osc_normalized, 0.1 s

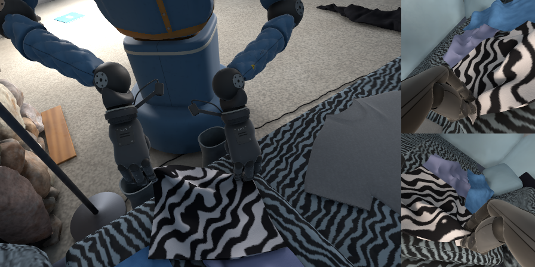R 646 135 389, 0 0 -100, 91 42 0, 1, tips 16 36 125, 24 54 125, 6 53 127, -13 48 121. L 571 332 328, 0 0 -100, -88 -47 0, 0, tips 16 -37 124, 24 -52 125, 6 -52 125, -13 -48 121. Camera 923 374 826, -67 -24 -70, -22 97 -12

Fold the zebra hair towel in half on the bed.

[0.003, -0.002, 0.024, 0.000, 0.000, 0.000, 1.00, 0.000, 0.000, 0.000, 0.000, 0.000, 0.000, 0.000, 0.000, 0.000, 0.000, 0.000, 0.000, -0.018, -0.007, 0.093, 0.000, 0.000, 0.000, 1.00, 0.000, 0.000, 0.000, 0.000, 0.000, 0.000, 0.000, 0.000, 0.000, 0.000, 0.000, 0.000]
